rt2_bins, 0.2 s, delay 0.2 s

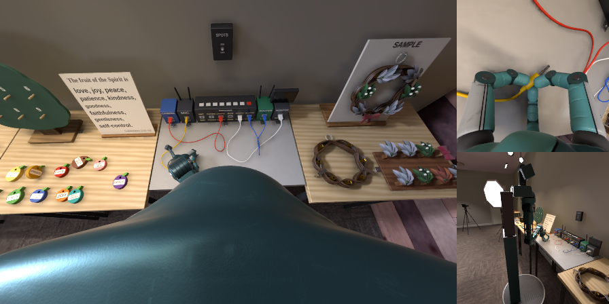R 381 177 7, 50 -24 -83, 0 -96 28, 11, tips 0 -15 137, 9 5 134, -13 8 137. Base. Head 1 64. Camera 91 1 717, 44 1 -90, 2 -100 0

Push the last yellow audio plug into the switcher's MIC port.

0 128 128 142 128 128 128 255 128 129 127 127 128 127 129 128 127 128 128 128 128 128
